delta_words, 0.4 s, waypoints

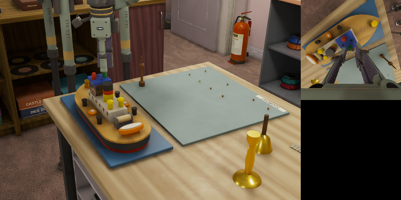R -137 416 1046, 0 100 0, 3 0 100, 25. Base. Camera 587, 0 46 89, 100 0 0

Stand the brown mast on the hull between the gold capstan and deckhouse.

R right 37 up 30 away 66 open 10 B500500500
